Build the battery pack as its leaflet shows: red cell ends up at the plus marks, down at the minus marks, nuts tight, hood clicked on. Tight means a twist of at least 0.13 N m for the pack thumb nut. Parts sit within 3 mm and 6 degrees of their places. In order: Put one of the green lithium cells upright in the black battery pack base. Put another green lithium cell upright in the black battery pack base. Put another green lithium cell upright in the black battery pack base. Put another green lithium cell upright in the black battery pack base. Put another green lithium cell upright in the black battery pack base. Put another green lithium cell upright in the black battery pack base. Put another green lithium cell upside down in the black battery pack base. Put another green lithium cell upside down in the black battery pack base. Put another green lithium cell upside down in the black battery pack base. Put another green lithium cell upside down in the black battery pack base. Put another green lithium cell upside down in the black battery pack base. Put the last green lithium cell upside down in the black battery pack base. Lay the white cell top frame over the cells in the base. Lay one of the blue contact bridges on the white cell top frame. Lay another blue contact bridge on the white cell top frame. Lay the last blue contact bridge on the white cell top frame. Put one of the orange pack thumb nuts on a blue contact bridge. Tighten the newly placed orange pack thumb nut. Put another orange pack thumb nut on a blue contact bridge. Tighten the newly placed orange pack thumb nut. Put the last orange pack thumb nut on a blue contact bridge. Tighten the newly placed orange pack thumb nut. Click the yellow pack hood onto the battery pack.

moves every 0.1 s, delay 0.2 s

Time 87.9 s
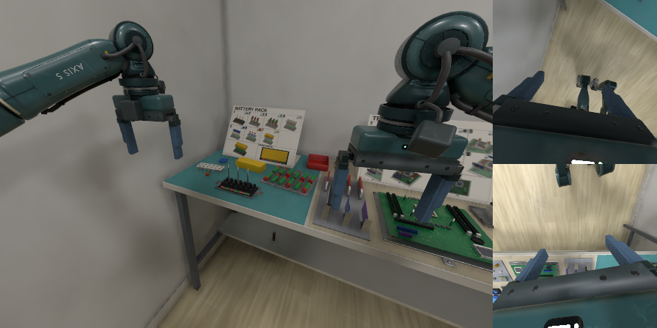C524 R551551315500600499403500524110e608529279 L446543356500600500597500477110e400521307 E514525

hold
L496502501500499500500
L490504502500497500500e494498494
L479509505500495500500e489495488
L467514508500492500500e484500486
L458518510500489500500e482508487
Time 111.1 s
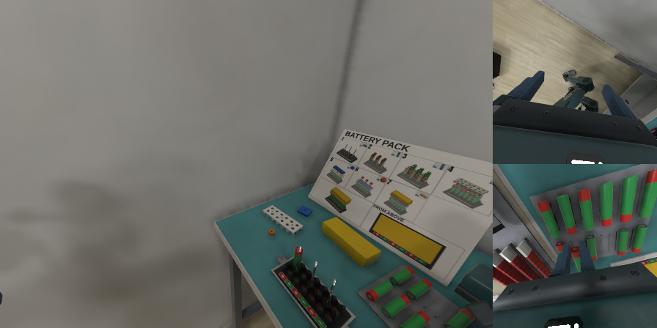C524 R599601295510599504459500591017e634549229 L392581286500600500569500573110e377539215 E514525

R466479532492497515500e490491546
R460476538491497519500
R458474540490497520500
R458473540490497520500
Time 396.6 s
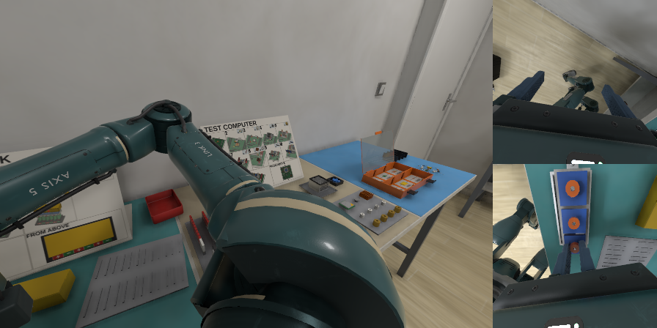C525 R426590279501600499453501588016e462524345 L443580126500600500429500571110e514539109 E426526

R500501500500560500500
R500501500500560500500e502489496
R500501500500560500500
R500501500500560499500
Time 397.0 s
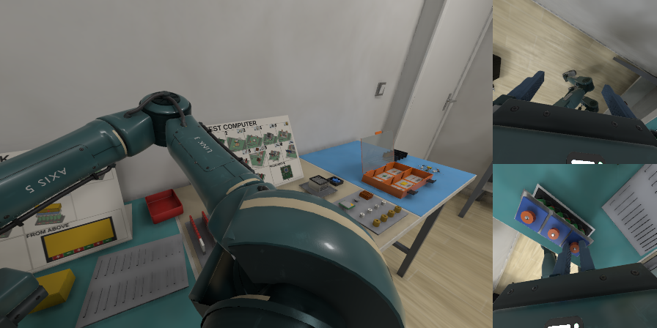C525 R426590279501600500528500596016e462521344 L443580126500600500429500571110e514539109 E426526

R500501500500560499500
R500501500500560500500e502487494
R500501500501558500500
R500501500501548500500
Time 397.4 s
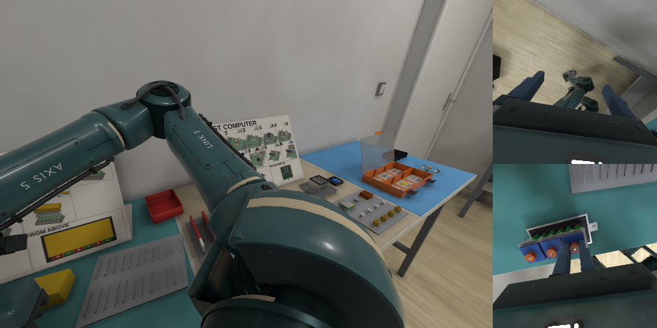C525 R426590279501600499596500528016e463515342 L443580126500600500429500571110e514539109 E426526

R500501500500535500500
R500501500500519500500
hold
hold
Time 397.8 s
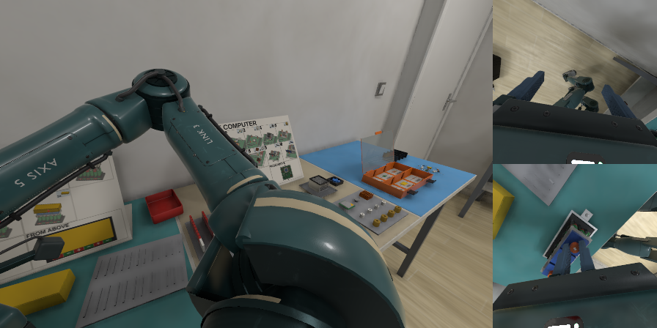C525 R426590279501600500597499476016e464512340 L443580126500600500429500571110e514539109 E426526

R500501500500487500515
R500501500500473500506
R500500500500457500500
R500499500500446500500e498509504
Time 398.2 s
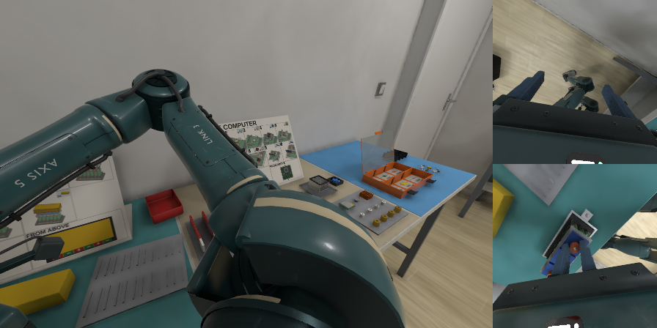C525 R426590279501600500600499493028e463514341 L443580126500600500429500571110e514539109 E426526

R500500500500441500500
R500500500500440500500
R500500500500440500500
R499500500499440500500e499509504
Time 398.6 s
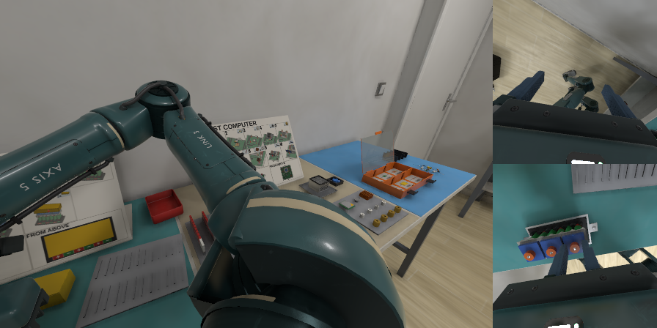C525 R426590279501600500572499569022e462518343 L443580126500600500429500571110e514539109 E426526

R500500500499440500500
R500500500500440500500
R500500500500440500500
R500500500500441500500e499506502
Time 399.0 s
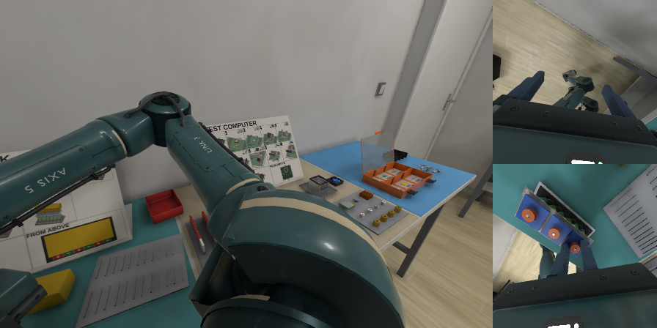C525 R426590279501600499502501600022e462521344 L443580126500600500429500571110e514539109 E426526

R500500500500440501500
R500500500500439501500
R500500500500439500500
R500500500500441499500e498507501
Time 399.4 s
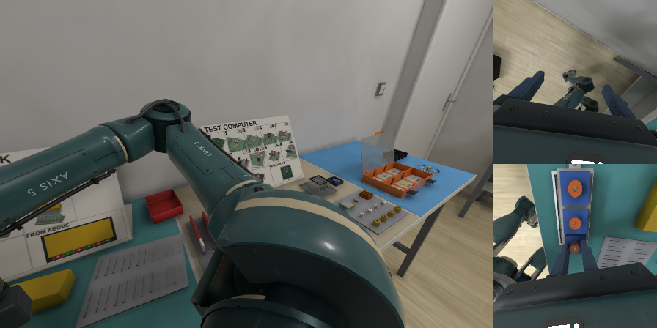C525 R426590279500600500416500555022e461526345 L443580126500600500429500571110e514539109 E426526

R500500500500441500500
R500501500500439500500
R500501500499440500500e500506502
R500500500500441500500
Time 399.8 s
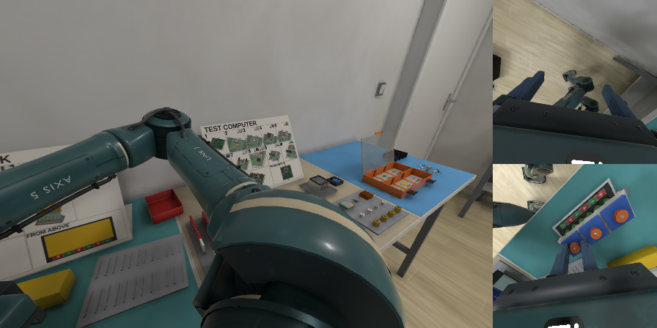C525 R426590279501600500402501481022e460529345 L443580126500600500429500571110e514539109 E426526

R500499500500440500500
R500500500500439500500
R500501500500439500500e499506501
R500500500500440500500
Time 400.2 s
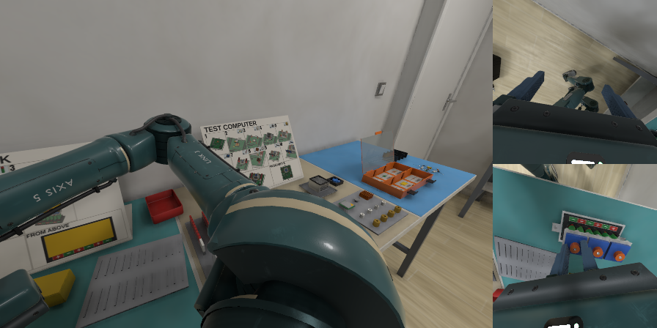C525 R426590279501600500464500407022e460533346 L443580126500600500429500571110e514539109 E426526

R500500500500441500500
R500500500500442500500
R500500500500453500500e500503501
R500500500500467500490
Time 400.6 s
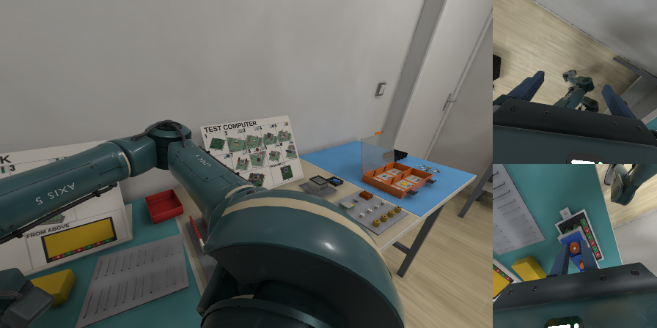C525 R426590279501600500539499408022e459535346 L443580126500600500429500571110e514539109 E426526

R500500500500494500500
R500500500500519500500
R500500500500540500500
R500500500500554500500e501492499
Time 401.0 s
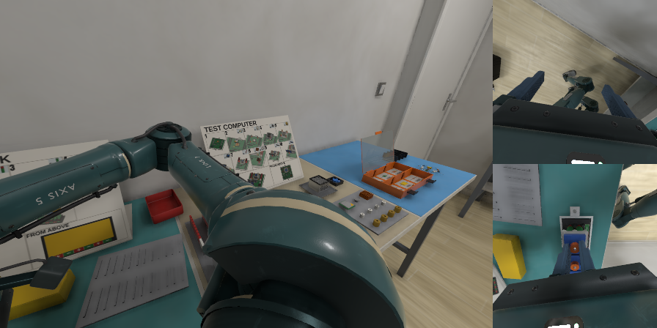C525 R426590279501600500565499424016e459536346 L443580126500600500429500571110e514539109 E426526

R500500500500560500496
R500500500500560500500
R500500500500560500500e501492498
R500500500500560500500
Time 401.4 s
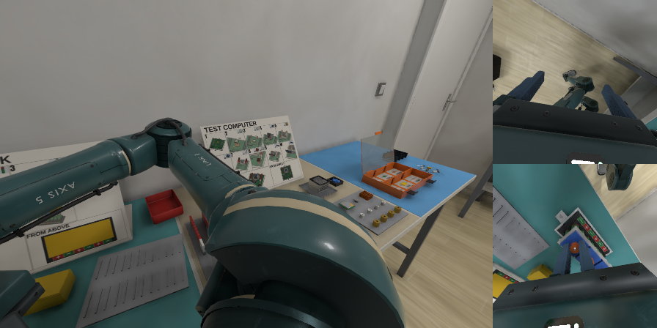C525 R426590279501600500493500400016e460534346 L443580126500600500429500571110e514539109 E426526

R500500500500560499500
R500500500500561499500
R500500500500560500500e501491498
R500500500501560500500
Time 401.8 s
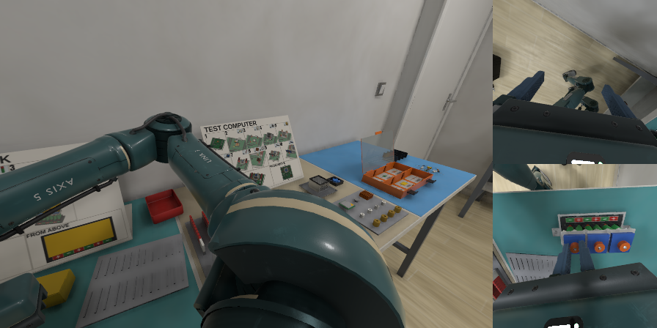C525 R426590279501600499418500443016e460531346 L443580126500600500429500571110e514539109 E426526

R500500500500560500500
R500500500500560500500e501492497
R500500500500560499500
R500500500500560499500
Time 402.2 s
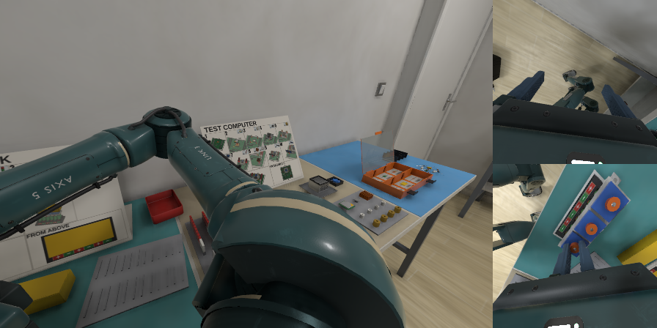C525 R426590279501600500404501528016e461528346 L443580126500600500429500571110e514539109 E426526

R500500500500560500500e501491497
R500500500500560500500
R500500500500561500500
R500500500500560499500e501489495
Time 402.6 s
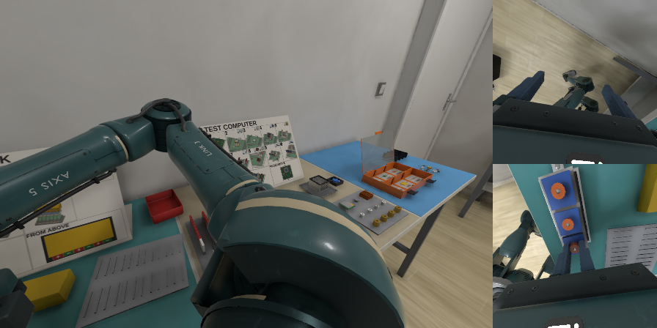C525 R426590279501600499462501592016e461525345 L443580126500600500429500571110e514539109 E426526

R500500500500560499500
R500500500501560500500
R500500500501561500500
R500500500500561500500e502488495
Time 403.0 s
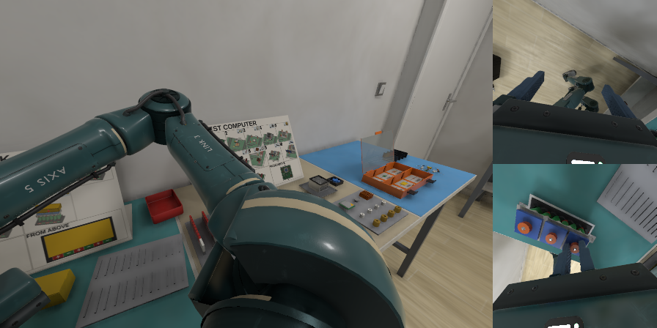C525 R426590279501600499548500588016e462520343 L443580126500600500429500571110e514539109 E426526

R500500500500560500500
R500500500500558499500
R500500500500548499500
R500500500500534500500
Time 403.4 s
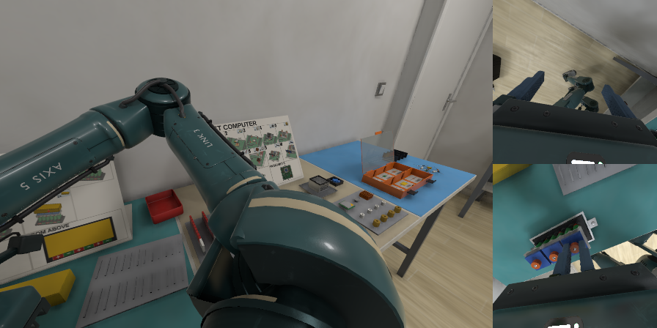C525 R426590279501600500600499507016e463515341 L443580126500600500429500571110e514539109 E426526

R500500500500519500500
hold
hold
hold
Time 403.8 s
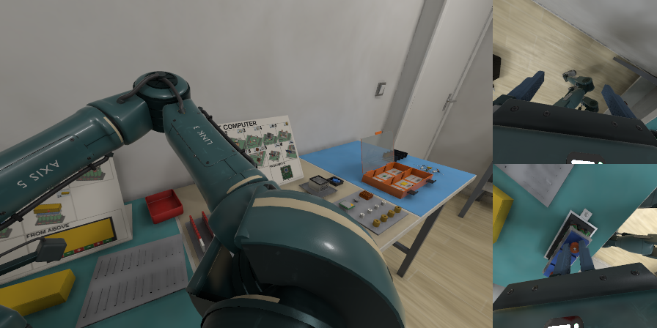C525 R426590279501600500597499475016e464513341 L443580126500600500429500571110e514539109 E426526

R500500500500488500514e500499499
R500500500500475500507
R500500500500460500500
R500500500500449500500
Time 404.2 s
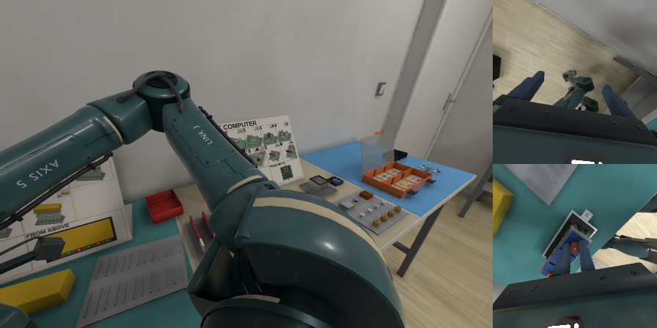C525 R426590279501600500599499487021e464513341 L443580126500600500429500571110e514539109 E426526

R500500500500444500500
R500500500500444500500
R500500500500444500500e499508504
R500500500500443500500
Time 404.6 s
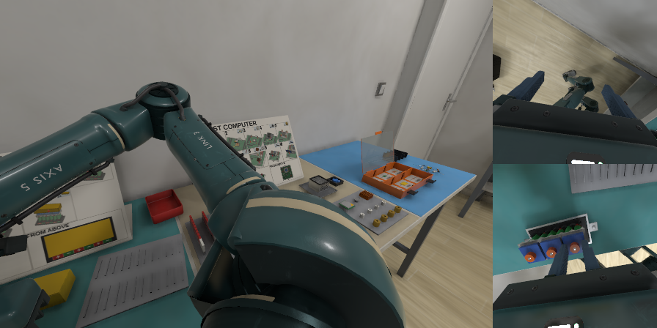C525 R426590279501600500575499566023e462519343 L443580126500600500429500571110e514539109 E426526

R500500500500443500500
R500501500499444500500
R500500500499443500500e499507502
R500500500500443500500
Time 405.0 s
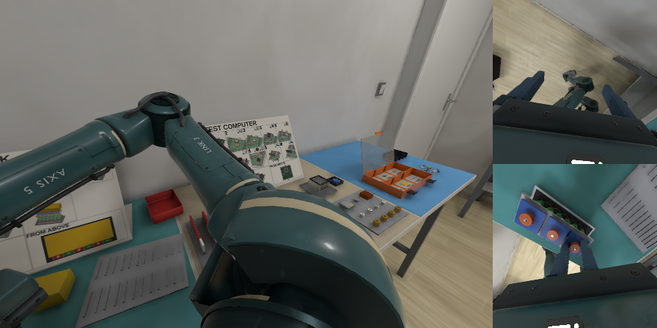C525 R426590279501600500502500600023e461523344 L443580126500600500429500571110e514539109 E426526

R500500500500443501500
R500500500500444500500
R500500500500443500500e499506502
R500500500500443500500
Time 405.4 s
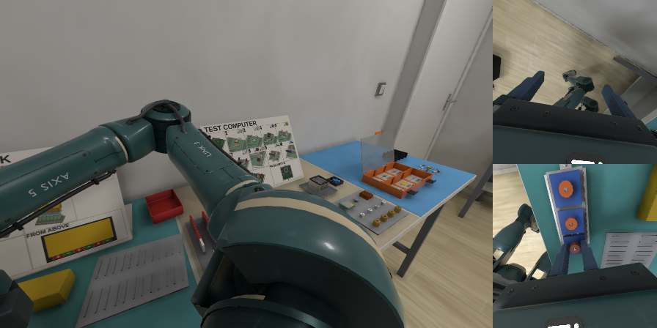C525 R426590279501600500426501568023e461526345 L443580126500600500429500571110e514539109 E426526

R500500500499443500500
R500500500499443500500
R500501500500443500500e499505501
R500500500500443500500
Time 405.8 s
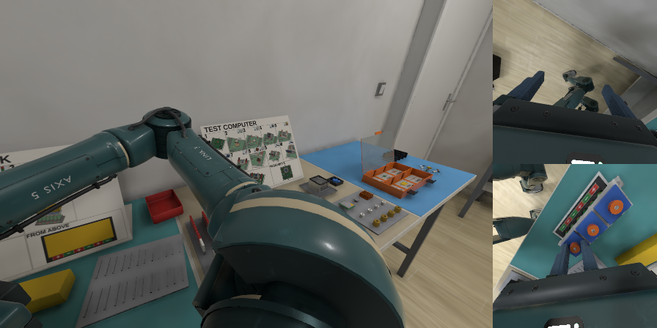C525 R426590279501600499401501490023e460530346 L443580126500600500429500571110e514539109 E426526

R500500500500443500500
R500500500500446500500
R500500500500455500500e499503500
R500500500500469500485
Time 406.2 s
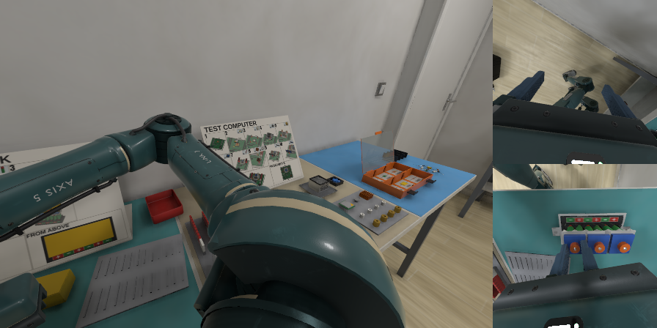C525 R426590279501600500441500419023e460533346 L443580126500600500429500571110e514539109 E426526

R500500500500494500500
R500500500500518500500
R500500500500539500500
R500500500500553500500e502493500
